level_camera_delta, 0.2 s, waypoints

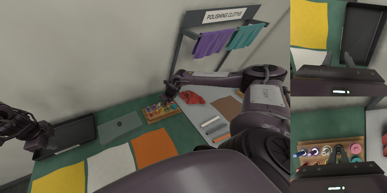R 153 611 478, -9 97 22, 92 0 38, 14. L -439 514 149, 0 100 0, -39 0 92, 39. Base. Camera 686, 0 75 66, 100 0 0

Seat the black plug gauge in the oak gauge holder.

R500503500500500500486 B500500500
